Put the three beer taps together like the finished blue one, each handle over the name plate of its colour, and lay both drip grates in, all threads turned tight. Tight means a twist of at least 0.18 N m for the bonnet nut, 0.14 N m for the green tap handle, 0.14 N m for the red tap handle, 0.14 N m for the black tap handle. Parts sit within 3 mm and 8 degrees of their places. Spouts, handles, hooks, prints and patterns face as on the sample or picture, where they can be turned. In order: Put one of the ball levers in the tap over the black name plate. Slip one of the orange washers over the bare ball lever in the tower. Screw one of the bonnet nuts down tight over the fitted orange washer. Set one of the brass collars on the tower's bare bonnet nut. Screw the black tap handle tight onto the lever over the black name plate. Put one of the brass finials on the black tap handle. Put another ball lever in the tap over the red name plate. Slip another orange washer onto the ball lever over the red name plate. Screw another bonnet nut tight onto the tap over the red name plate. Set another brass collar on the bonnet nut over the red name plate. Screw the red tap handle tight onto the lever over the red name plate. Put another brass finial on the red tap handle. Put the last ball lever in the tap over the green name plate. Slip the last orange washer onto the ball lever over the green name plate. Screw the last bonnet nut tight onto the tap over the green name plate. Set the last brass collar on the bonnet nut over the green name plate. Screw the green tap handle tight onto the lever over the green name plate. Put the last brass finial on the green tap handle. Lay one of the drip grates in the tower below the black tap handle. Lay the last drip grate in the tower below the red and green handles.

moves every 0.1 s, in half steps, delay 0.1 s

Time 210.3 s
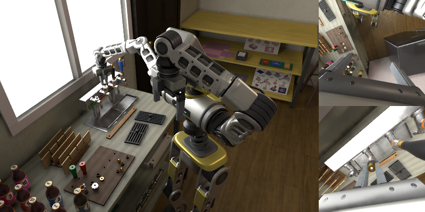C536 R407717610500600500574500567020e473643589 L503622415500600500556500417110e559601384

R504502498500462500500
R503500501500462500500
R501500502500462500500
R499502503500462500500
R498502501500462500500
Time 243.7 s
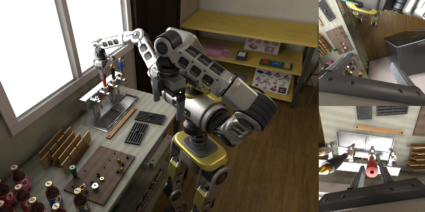C536 R407704610500600500489500401039e471629583 L503622415500600500556500417110e559601384

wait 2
R500500500500454500500
R500500500500406500500
R500502500500390500500
R500502500500390500500e510520513
R500500500501390502500
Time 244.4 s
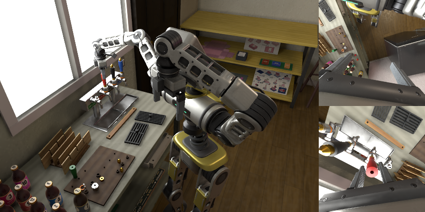C536 R407704610500600499543500410039e472631584 L503622415500600500556500417110e559601384

R501500502501388502500
R500500500502388499500
R500500500502390499500
R500500500501390502500
R500500500500388500500e507520508
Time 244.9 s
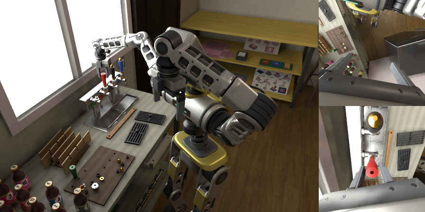C536 R407704610500600500600500492039e474635587 L503622415500600500556500417110e559601383

R500500500500388500500
R500500500500390500500
R500500500501390502500
R500500500501388502500
R500500500500388500500
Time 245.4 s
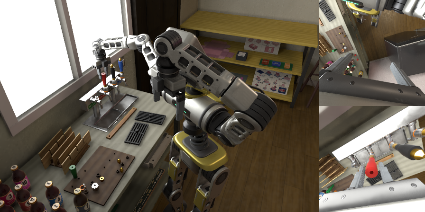C536 R407704610500600499557501582039e475639588 L503622415500600500556500417110e559601384

R500500500502390499500
R500500500501390502500
R500500500500388500500e504516505
R500500500500388500500
R500500500500390500500
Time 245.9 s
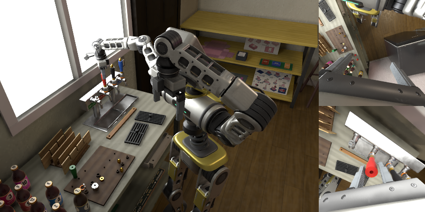C536 R407704610500600500457500590039e476642589 L503622415500600500556500417110e559601384

R500500500500390500500
R500500500500388500500
R500500500501388502500
R500500500501390502500
R500500500500390500500e503514503
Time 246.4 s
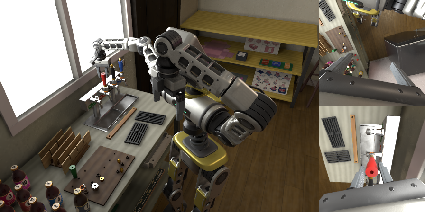C536 R407704610500600500400500497039e477644590 L503622415500600500556500417110e559601384

R500500500502388499500
R498500501500388500500
R500500500500396500500
R500500500500436500500
R500500500500478500500
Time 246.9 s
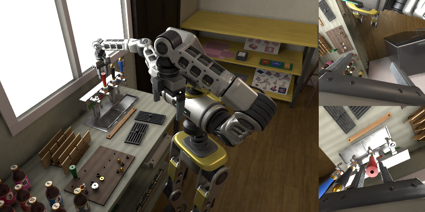C536 R407704610500600500442500419039e476646590 L503622415500600500556500417110e559601384

R500500500
R500500500500500500461
hold
hold
hold
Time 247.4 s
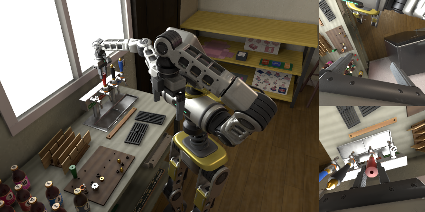C536 R407704610500600500450500413029e476646590 L503622415500600500556500417110e559601384

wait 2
R500500500500546500500
R500500500500594500500
R500500500500610500500e500498500
R500500500500610500500
R500500500500610500500
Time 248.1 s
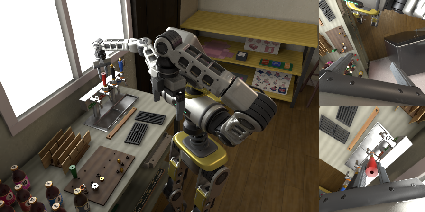C536 R407704610500600500408500461029e476645590 L503622415500600500556500417110e559601384

R500500500500612500500
R500500500500612500500
R500500500500606500500
R500500500500580500500e500500500
R500500500500552500500
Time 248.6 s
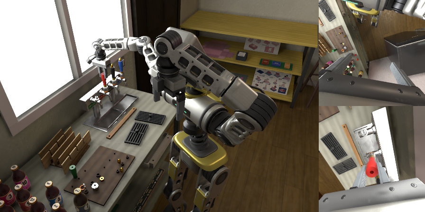C536 R407704610500600500421500561029e476643590 L503622415500600500556500417110e559601384

R500500500500540500500
R500500500500538500500
R500500500500536500500
R500500500500536500500
R500500500500536500500
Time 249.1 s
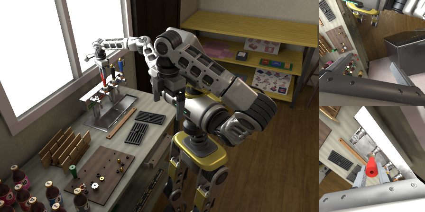C536 R407704610500600500448500585029e476642589 L503622415500600500556500417110e559601384

R500500500500536500500
R498500501500536500500
R498500501500536500500
R500500500500536500500
R500500500501542502500
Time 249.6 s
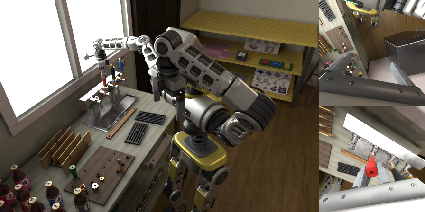C536 R407704610501600499476501597029e475641589 L503622415500600500556500417110e559601384

R500500500500568500500
R498500501500590500500e499498498
R498500501500578500500
R500500500500552500500
R500500500501540502500
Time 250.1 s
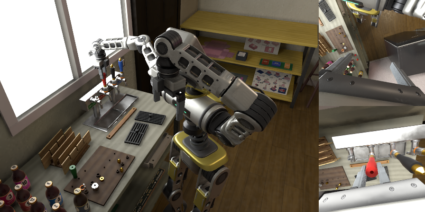C536 R407704610500600499541501591029e475640588 L503622415500600500556500417110e559601384

R500500500501536502500
R498500501500536500500
R498500501500542500500
R498500501500568500500
R500500500500594500500
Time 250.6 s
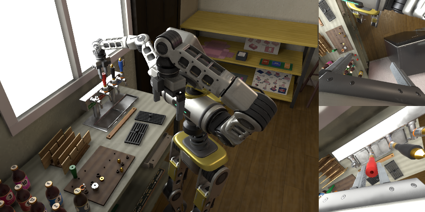C536 R407704610500600499571500571029e475639588 L503622415500600500556500417110e559601384

R500500500500608500500e499492498
R500500500500606500500
R498500501500580500500
R498500501500552500500
R500500500500540500500
